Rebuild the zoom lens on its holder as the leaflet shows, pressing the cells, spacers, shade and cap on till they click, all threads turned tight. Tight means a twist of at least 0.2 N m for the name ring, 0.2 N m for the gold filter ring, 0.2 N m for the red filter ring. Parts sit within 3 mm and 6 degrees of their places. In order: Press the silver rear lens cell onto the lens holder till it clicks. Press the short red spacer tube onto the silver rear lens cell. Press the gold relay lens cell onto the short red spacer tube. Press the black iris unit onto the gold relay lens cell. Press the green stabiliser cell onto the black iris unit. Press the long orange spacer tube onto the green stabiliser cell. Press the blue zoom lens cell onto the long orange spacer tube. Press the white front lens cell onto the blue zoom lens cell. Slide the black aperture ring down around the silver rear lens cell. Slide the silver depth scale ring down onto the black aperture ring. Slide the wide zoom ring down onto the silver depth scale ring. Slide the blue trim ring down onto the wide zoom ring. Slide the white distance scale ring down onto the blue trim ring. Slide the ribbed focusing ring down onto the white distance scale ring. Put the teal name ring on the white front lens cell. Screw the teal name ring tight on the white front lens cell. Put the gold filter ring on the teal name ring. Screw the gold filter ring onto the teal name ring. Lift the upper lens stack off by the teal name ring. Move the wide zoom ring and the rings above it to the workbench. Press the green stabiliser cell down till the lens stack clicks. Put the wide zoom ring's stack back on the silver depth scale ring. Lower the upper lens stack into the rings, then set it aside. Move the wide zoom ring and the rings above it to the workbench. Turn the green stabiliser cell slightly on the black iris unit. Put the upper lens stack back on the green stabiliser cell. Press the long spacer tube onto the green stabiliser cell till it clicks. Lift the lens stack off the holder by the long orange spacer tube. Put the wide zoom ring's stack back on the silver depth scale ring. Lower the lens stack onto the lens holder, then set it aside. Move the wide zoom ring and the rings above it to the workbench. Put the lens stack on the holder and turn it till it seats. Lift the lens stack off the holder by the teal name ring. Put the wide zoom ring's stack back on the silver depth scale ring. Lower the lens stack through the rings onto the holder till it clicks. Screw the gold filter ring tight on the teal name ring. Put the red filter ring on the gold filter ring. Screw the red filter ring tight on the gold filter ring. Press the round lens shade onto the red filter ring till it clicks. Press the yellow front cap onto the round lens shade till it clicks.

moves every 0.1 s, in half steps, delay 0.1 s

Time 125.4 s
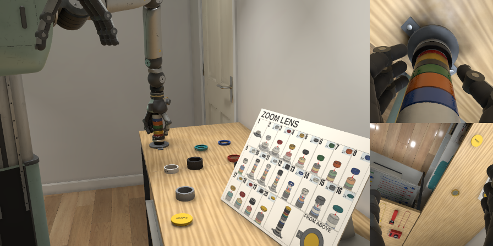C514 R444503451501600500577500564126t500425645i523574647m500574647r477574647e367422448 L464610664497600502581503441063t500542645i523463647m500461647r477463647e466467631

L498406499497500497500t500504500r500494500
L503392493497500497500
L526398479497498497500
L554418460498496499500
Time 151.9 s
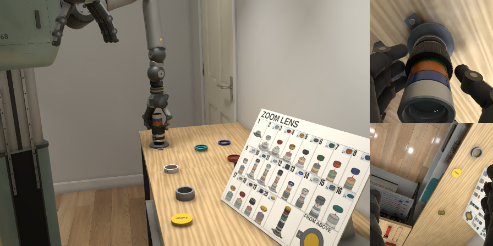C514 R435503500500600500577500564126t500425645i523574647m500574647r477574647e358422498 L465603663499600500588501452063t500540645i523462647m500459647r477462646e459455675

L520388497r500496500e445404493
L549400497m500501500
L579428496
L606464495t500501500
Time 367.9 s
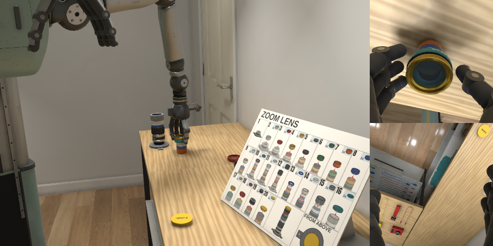C514 R446503438501600500577500564126t500425645i523574647m500574647r477574647e369423435 L490612634500600500540500408065t500540644i523462646m500458646r477462646e480469605

Lt500503500i500496500r500496500
Lm500499500
Lm500501500
L496494501t500502500m500501500
L496470501t500503500i500497500m500498500r500497500
L498442500
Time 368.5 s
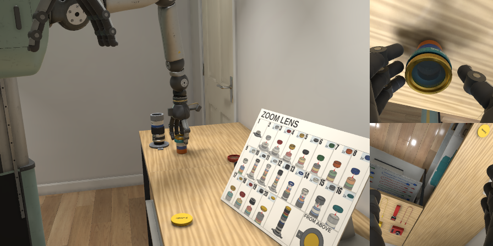C514 R446503438501600500577500564126t500425645i523574647m500574647r477574647e369423435 L490611634500600500540500408068t500543644i523458646m500458646r477458646e480468605

L500418500
L496408499
L496402501
L491408506500500500500
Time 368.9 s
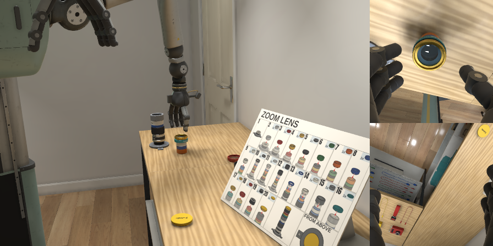C514 R446503438500600500577500564126t500425645i523574647m500574647r477574647e369423435 L490595634500600500540500408072t500545644i523456646m500456646r477456646e480455599

L470430530
L449456553
L438482566
L435494571
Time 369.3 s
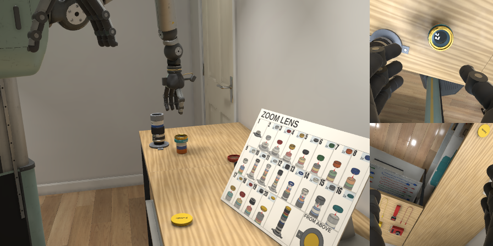C514 R446503437500600500577500564126t500425645i523574647m500574647r477574647e369423435 L484580640500600501540501408072t500545644i523456646m500456646r477456646e478445595

L433498571
L434500569
L437508564
L448520551
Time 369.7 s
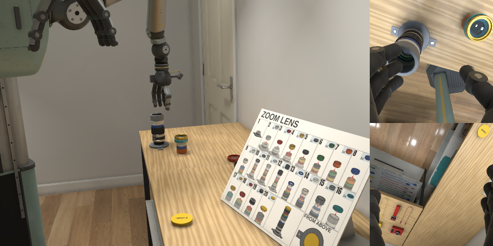C514 R446502438501600500577500564126t500425645i523574647m500574647r477574647e369423435 L470580656500600500540500408072t500545644i523456646m500456646r477456646e477453603

L468534530
L488538511
L498524500
hold
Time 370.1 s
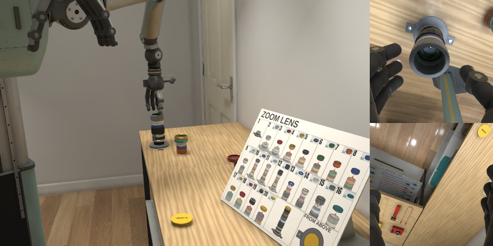C514 R446502438501600500577500564126t500425645i523574647m500574647r477574647e369423435 L463586663500600500540500408072t500545644i523456646m500456646r477456646e476463608

hold
L496498501
L496502501i500501500m500501500r500501500
L496516501
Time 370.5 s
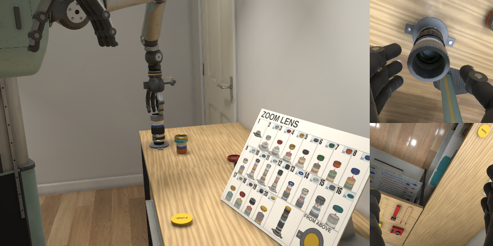C514 R446503438500600500577500564126t500425645i523574647m500574647r477574647e369423435 L464588663500600500540500408072t500545644i523456646m500456646r477456646e476464609

L498534500
L498548500
L498554500
L496550499
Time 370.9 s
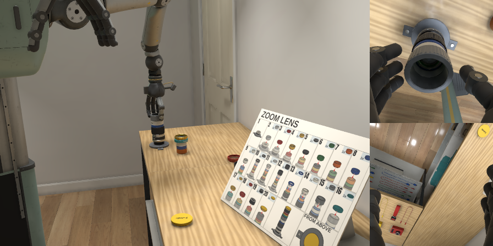C514 R446503438501600500577500564126t500425645i523574647m500574647r477574647e369423435 L464595663500600500540500408071t500545644i523456646m500456646r477456646e475469610

L496546499t500498500i500502500m500502500r500502500
L496534501t500497500i500501500m500501500r500501500
L498520500t500491500i500504500m500504500r500504500
L498510500t500498500i500502500m500502500r500502500
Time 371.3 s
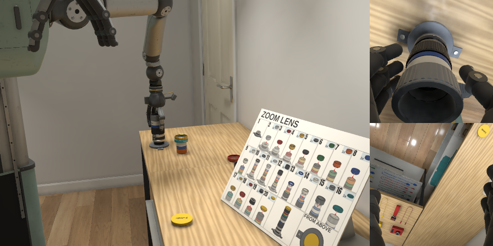C514 R446503438501600500577500564126t500425645i523574647m500574647r477574647e369423435 L464605663500600500540500408070t500544644i523457646m500457646r477457646e475477612

L498502499t500494500i500504500m500504500r500504500
Lt500502500i500501500m500501500r500501500
Lt500499500i500502500m500502500r500502500
Lt500496500i500504500m500504500r500504500
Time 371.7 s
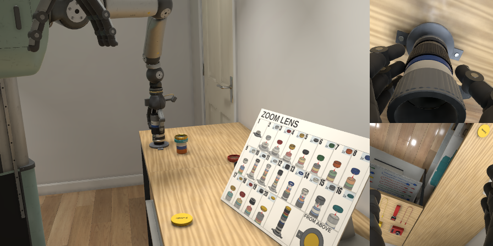C514 R446503438501600500577500564126t500425645i523574647m500574647r477574647e369423435 L464606663500600500540500408062t500540645i523460646m500460646r477460646e475478613

Lt500492500i500508500m500508500r500508500
Lt500489500i500510500m500511500r500510500
Lt500499500i500499500m500501500r500499500
Lt500495499i500500499m500503500r500500499
Lt500488497i500502499m500507499r500502499
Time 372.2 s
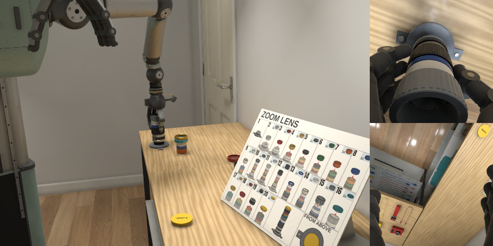C514 R446503438501600500577500564126t500425645i523574647m500574647r477574647e369423435 L464606663500600500540500408055t500535645i523467647m500463647r477467646e475478613

Lt500484496i500506499m500509498r500506499
Lt500486497
Lt500484496i500507499m500516497r500508499
Lm500517498r500509499
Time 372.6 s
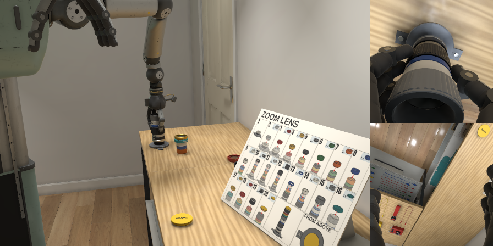C514 R446503438500600500577500564126t500425645i523574647m500574647r477574647e369423435 L464606663500600500540500408053t500532644i523470646m500462646r477468646e475478613

hold
hold
L498494500
L498492499
L498488499
